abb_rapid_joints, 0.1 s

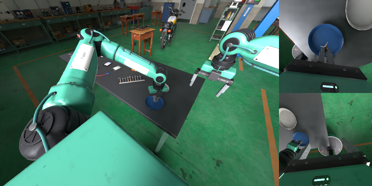R joints 106 16 -92 88 -75 93 -107, 578 10 252, 0 0 -100, 0 -100 0, 110. L joints 107 46 -122 115 93 -67 115, 517 224 61, 0 -1 -100, 76 -64 0, 7. Torso joints 576. Camera 119 51 567, 54 43 -72, 62 -78 0
T_ROB_R: MoveAbsJ [105.7,15.6,-92.0,88.5,-75.1,92.7,-107.0], vmax, fine, tool0;
T_ROB_R: g_MoveTo 110.0;
T_ROB_L: MoveAbsJ [107.3,46.1,-122.1,114.9,93.2,-67.0,114.7], vmax, fine, tool0;
T_ROB_L: g_MoveTo 7.1;
Set_torso [575.6];

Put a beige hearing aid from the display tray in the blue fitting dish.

T_ROB_L: MoveAbsJ [106.9,46.0,-122.2,114.8,92.8,-66.8,114.8], vmax, fine, tool0;
T_ROB_L: g_MoveTo 4.4;
